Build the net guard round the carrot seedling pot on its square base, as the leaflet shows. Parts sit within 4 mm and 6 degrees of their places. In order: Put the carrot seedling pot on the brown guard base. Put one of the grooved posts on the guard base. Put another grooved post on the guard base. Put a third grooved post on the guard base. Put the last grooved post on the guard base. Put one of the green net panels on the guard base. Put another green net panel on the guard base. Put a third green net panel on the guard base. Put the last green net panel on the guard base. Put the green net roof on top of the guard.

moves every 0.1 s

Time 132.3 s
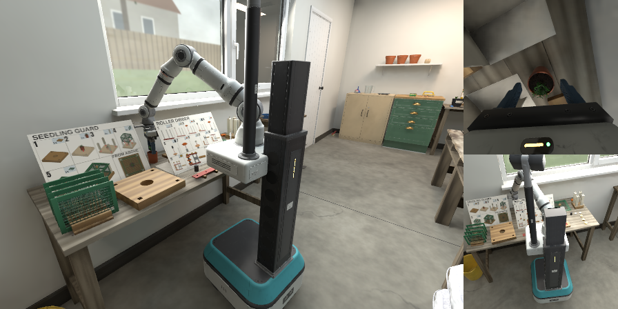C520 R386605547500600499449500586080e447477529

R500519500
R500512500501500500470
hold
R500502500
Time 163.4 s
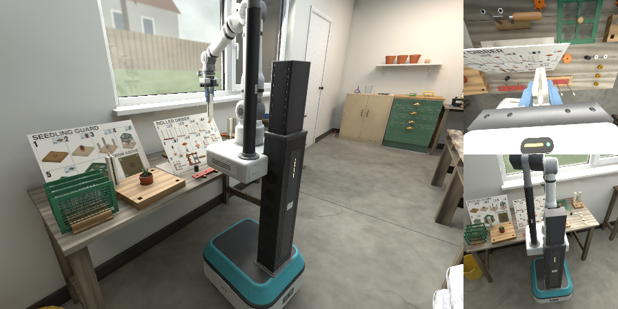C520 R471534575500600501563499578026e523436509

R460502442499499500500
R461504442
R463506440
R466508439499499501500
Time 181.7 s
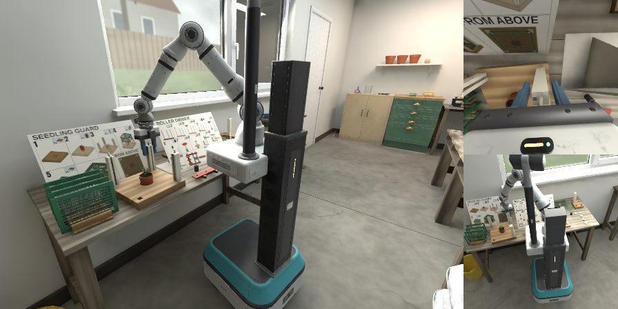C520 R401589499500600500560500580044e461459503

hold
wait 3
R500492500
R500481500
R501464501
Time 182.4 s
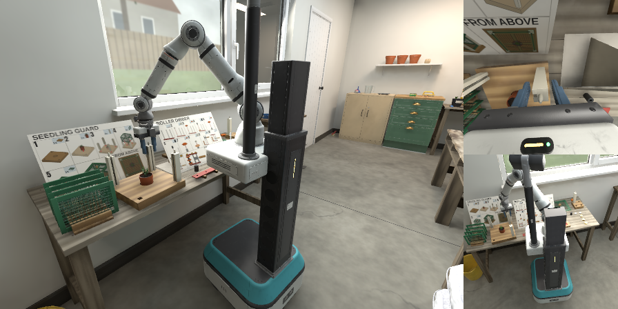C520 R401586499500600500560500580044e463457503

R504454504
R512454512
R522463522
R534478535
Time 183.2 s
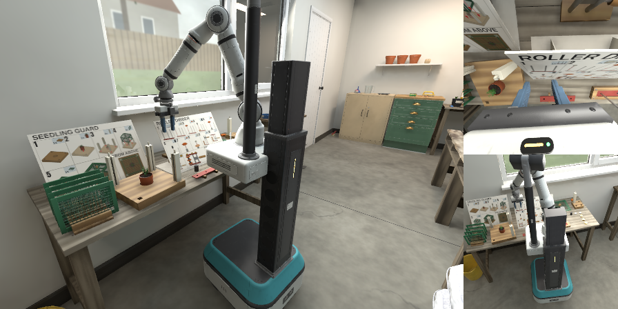C520 R423566524499600499560501580044e490442513

R549501551
R549501551
R549501551501501499500
R549501551
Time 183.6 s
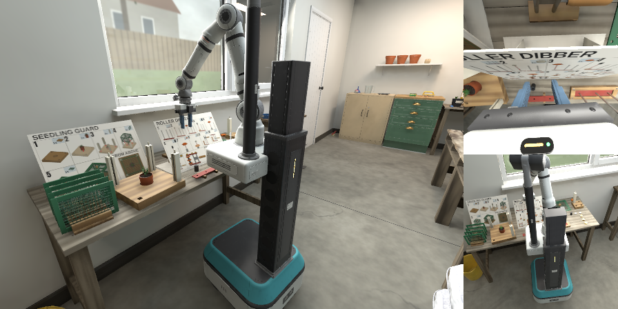C520 R443566545499600499561501579044e501440518

R549501551501501499500
R549501551501501500500
R549501551
R549501551501501499500
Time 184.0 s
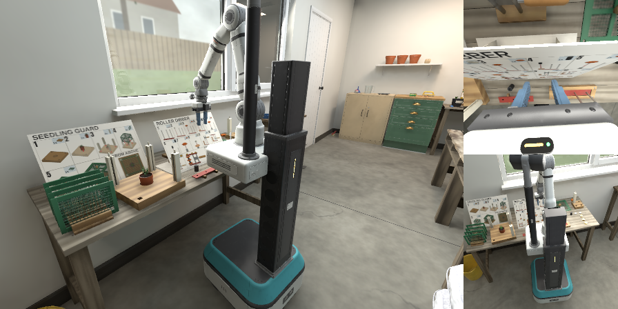C520 R462566566499600499562501579044e508439523

R549501552
R550501552501501499500
R550501552
R548501553501501499500
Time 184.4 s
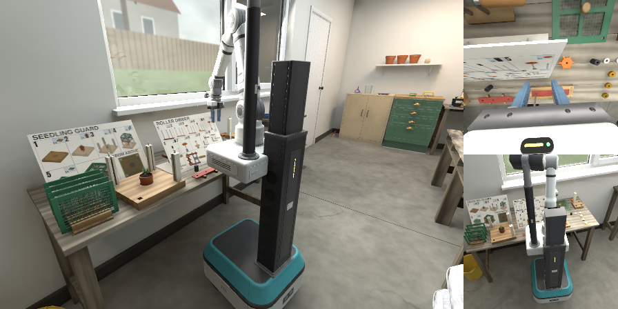C520 R481567587499600499563501578044e512440531

R546501554
R540501559501501499500
R533501563
R523501567
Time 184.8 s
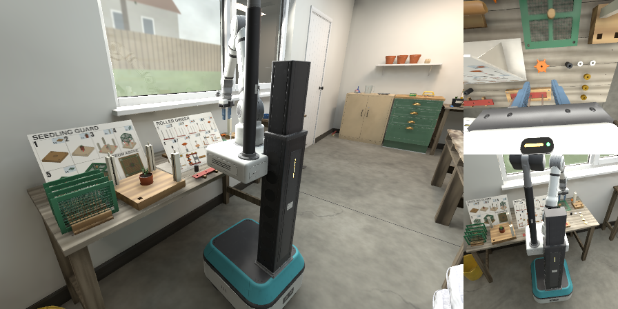C520 R497567610499600500564501577044e514444545

R514501570501501499500
R508501572
R505501572
R504501572500501500500
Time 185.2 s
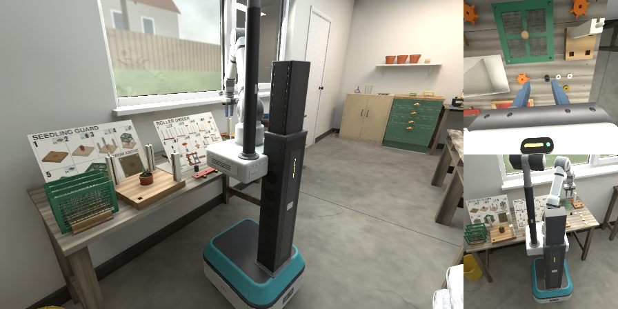C520 R500567635500600500564501576044e514454564

R504501570
R504502566
R503504560
R502507549
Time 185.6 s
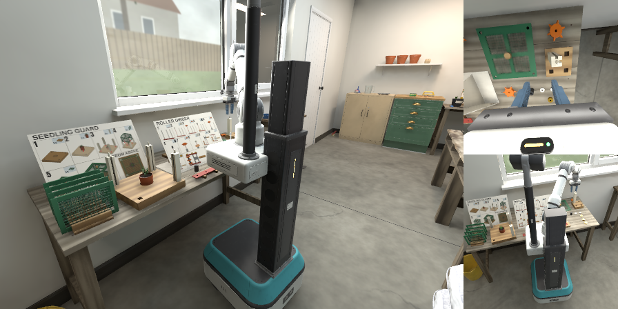C520 R501567665500600499565501576044e513470582

R502511538
R501512523
R500511511
hold
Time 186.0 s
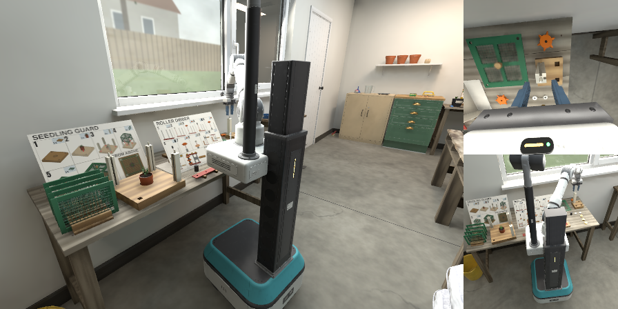C520 R501572676500600499565501576044e513481590

hold
R500500500
hold
hold
R500505500
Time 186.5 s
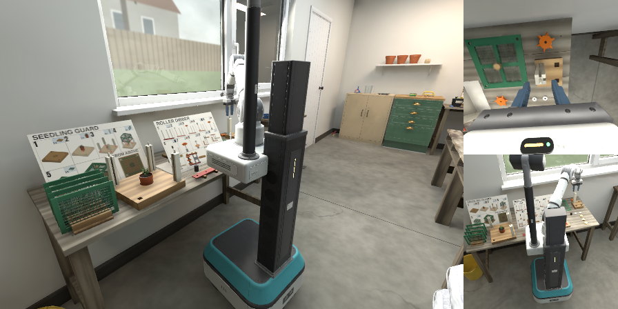C520 R501572676500600500565501576044e513481590

R500512500
R500523500
R500529500
R500530500
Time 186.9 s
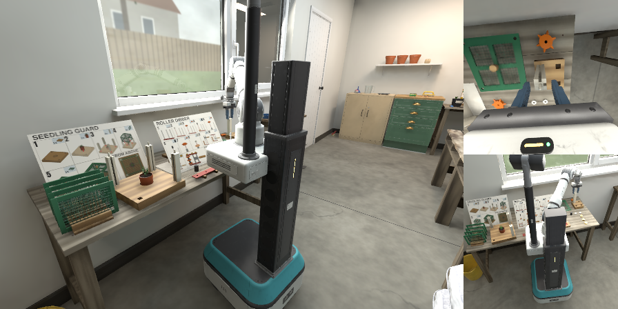C520 R501579676500600499565501576044e513484592

R500526499
R500518499
R500511500501500500474
R500505500
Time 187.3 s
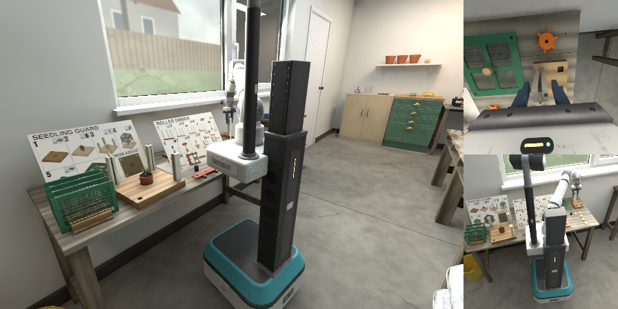C520 R501589676500600500565500576044e512487594

R500502500
R500500500
hold
hold
hold
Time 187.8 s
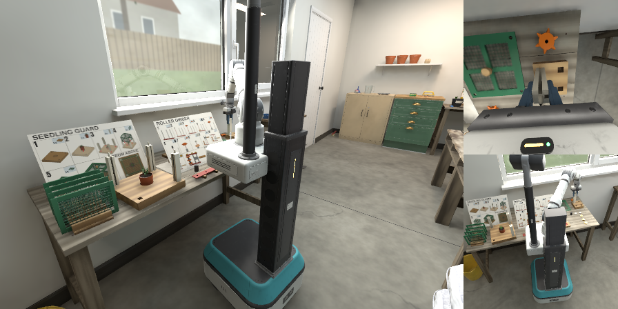C520 R501589676500600500565500576026e512487594

hold
R500492500500500500490
R500482500
R500469499
R500460496
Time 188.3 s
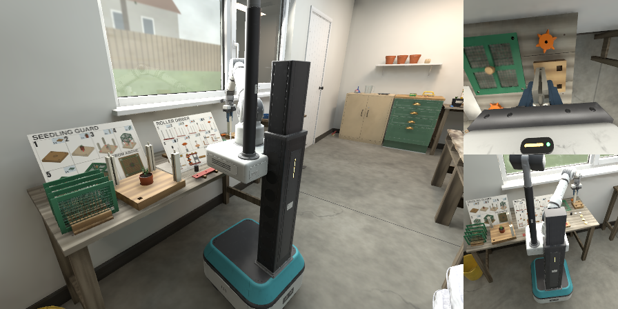C520 R501585676500600500565500576026e512484592

R498449488
R497442477
R495442464
R494448453
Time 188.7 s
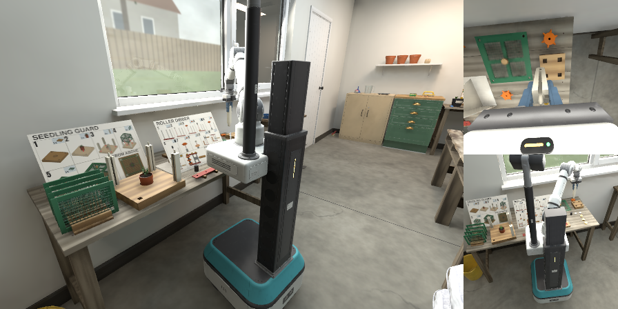C520 R500561668500600501565500576026e513469581

R492457445
R490463439
R488469437
R485472436
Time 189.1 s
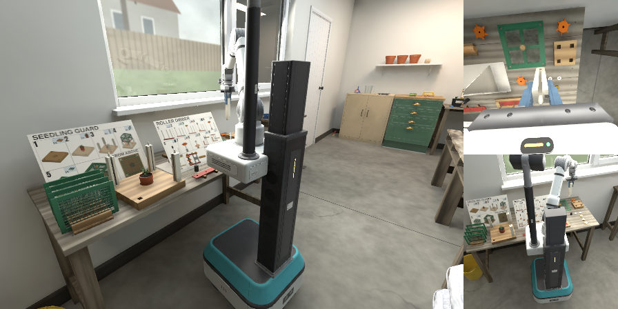C520 R498547647500600501565499576026e514451559

R482476435
R479478434
R477481435498499500500
R475484435
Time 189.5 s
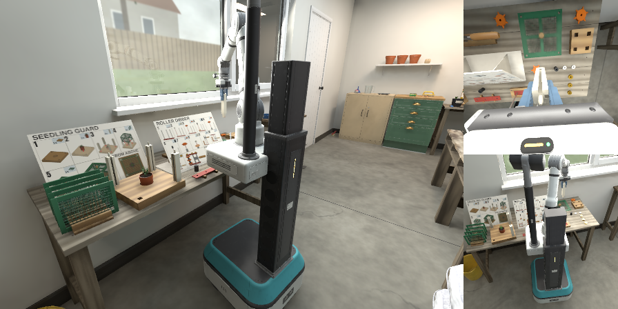C520 R490536618500600501565499576026e516440535

R472488436499499500500
R470490435
R468491436
R467493437499499501500
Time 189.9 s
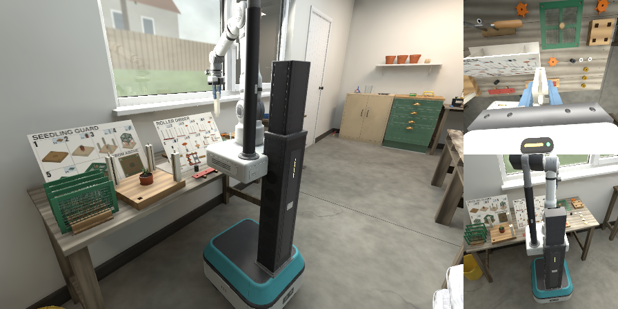C520 R479531591500600501564499577026e520437515

R466496437
R465498437
R463499438499499500500
R462500439
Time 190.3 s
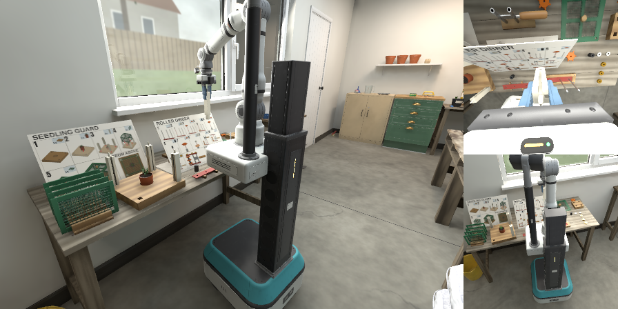C520 R466530566500600501563499577026e527436505

R462502439498499501500
R463503438498499501500
R463504438
R463505438499499500500
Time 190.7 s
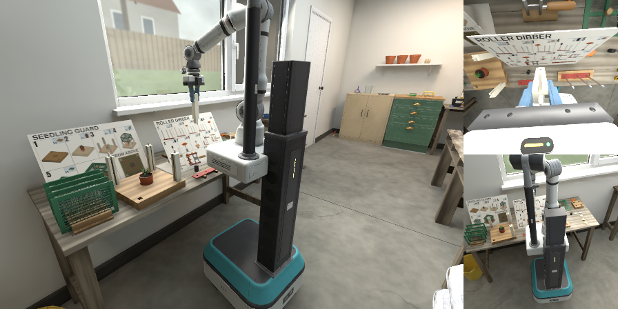C520 R452531540500600501562499578026e530436505

R464507437
R465508437499499501500
R467510436499498501500
R468512436
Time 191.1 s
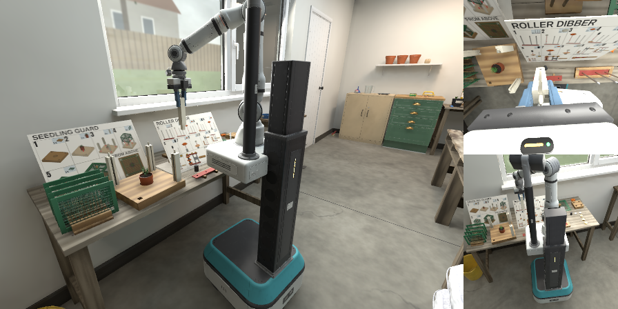C520 R439534515500600501561499579026e523436508

R469514436
R470515436
R472517435498499500500
R473519435
